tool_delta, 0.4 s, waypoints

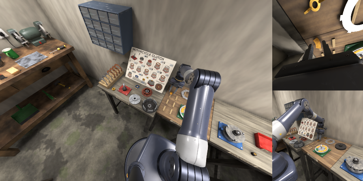R 332 683 478, -17 95 -26, 85 1 -52, 33. Base. Camera 715, 0 81 58, 100 0 0

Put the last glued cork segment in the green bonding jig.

R500500513499501499500 B500500500
